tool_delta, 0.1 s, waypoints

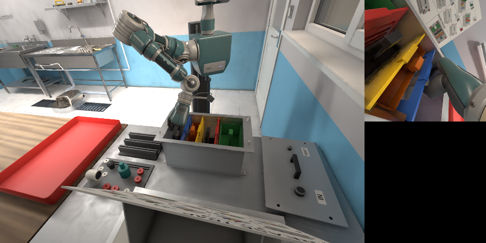R -58 476 571, -28 96 5, -24 -2 -97, 21, tips 10 28 123, 26 64 125, 4 63 124, -10 43 56, -22 42 51. Base. Camera 587, -5 58 81, 100 9 0

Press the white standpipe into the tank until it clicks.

R500496515501499500485t510539482i496478492m500482492r500500500l501499502 B500499500
